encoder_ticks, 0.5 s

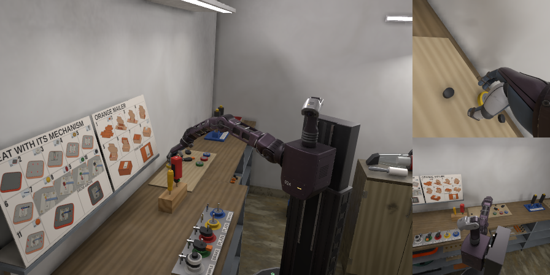R joints -27 111 -61 51 42 37 106, 250 -741 66, -1 -1 -100, 81 -58 0, 52, tips 12 7 104, 20 72 105, 5 72 105, -8 34 55, -18 33 50. Torso joints 556. Base. Camera 1242 728 817, -61 -73 -32, -78 63 4
1745,3313,1354,2628,2527,2470,3251,52,12,7,104,20,72,105,5,72,105,-8,34,55,-18,33,50,556,0,0,2048

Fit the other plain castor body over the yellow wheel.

1747,3315,1352,2631,2528,2469,3250,52,12,7,104,20,72,105,5,72,105,-8,34,55,-18,33,50,556,-117,-94,2049
